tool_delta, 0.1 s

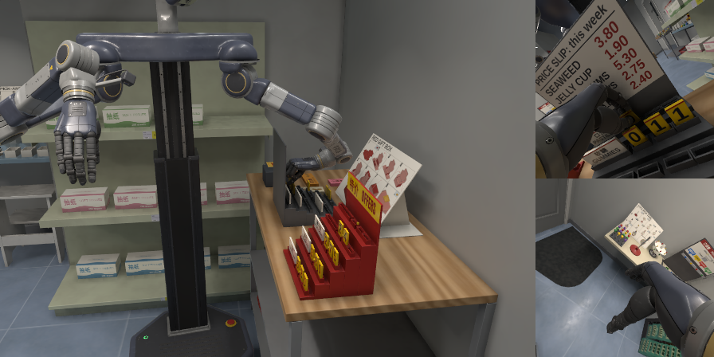R -363 285 818, 0 100 0, 25 0 -97, 96, tips 15 -12 123, 21 106 124, 4 106 125, -13 107 122, -28 104 102. L 77 579 1504, -52 85 -7, 84 53 12, 7, tips 15 -39 125, 24 -61 126, 7 -61 125, -10 -40 66, -21 -39 60. Base. Camera 700, 0 35 94, 100 -1 0

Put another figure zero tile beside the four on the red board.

R500500500500500500500 L500500500500500500495t500496498i500504499m499502499l500500500 B500500500
